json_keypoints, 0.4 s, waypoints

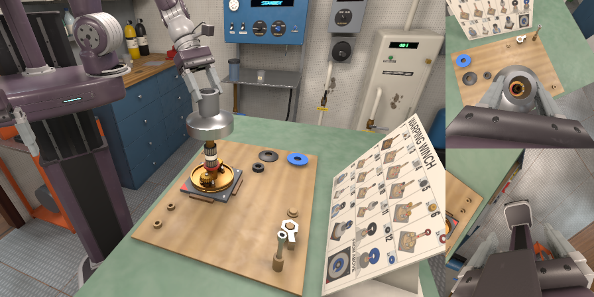R 344 -67 292, 0 0 -100, 0 -100 0, 94. L 323 396 316, 57 9 -82, 15 -99 0, 59. Base. Camera 910 112 548, -74 41 -53, 50 87 -3
{"right": {"points": [344.4, -67.0, 411.6, 344.1, -10.3, 291.5, 344.1, -124.3, 291.8]}, "left": {"points": [254.7, 385.8, 414.1, 328.6, 357.3, 315.7, 316.5, 435.1, 315.6]}, "base": [0.0, 0.0, 0.000]}

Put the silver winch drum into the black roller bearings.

{"right": {"points": [343.9, -67.2, 412.0, 343.8, -10.2, 292.0, 343.8, -124.2, 292.1]}, "left": {"points": [257.5, 379.6, 335.1, 330.8, 355.6, 237.0, 320.4, 423.4, 236.6]}}
